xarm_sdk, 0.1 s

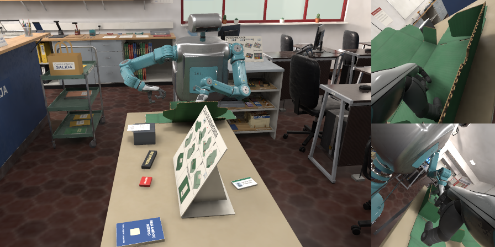R 304 -328 82, 12 36 -92, 8 92 37, 29, tips 16 17 107, 16 78 108, 6 43 74. L 388 -88 -1, -1 0 -100, -84 55 1, 28, tips 16 -17 106, 16 -77 107, 6 -43 74. Base. Camera 2173 -489 715, -91 16 -39, 18 98 0
right.set_servo_cartesian([303.6, -328.2, 82.4, 157.9, 4.9, 173.1])
right.set_gripper_position(257)
right.move_thumb(15.7, 16.6, 106.7)
right.move_index(15.9, 77.9, 107.8)
right.move_middle(6.2, 43.4, 73.9)
left.set_servo_cartesian([388.5, -88.1, -1.3, 179.6, -0.3, -123.2])
left.set_gripper_position(246)
left.move_thumb(15.8, -17.4, 106.4)
left.move_index(16.1, -77.1, 106.9)
left.move_middle(6.3, -43.2, 74.1)
base.move(0.0, 0.0, 0.0)

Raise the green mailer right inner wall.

right.set_servo_cartesian([326.3, -348.0, 81.3, 159.8, 5.0, 173.8])
right.set_gripper_position(249)
right.move_thumb(15.5, 16.5, 106.3)
right.move_index(16.2, 76.9, 107.7)
right.move_middle(6.2, 43.5, 73.6)
left.set_servo_cartesian([388.3, -86.4, -10.9, 178.1, -0.1, -123.3])
left.set_gripper_position(282)
left.move_thumb(15.4, -16.7, 106.3)
left.move_index(14.1, -84.2, 111.4)
left.move_middle(6.3, -43.2, 74.2)
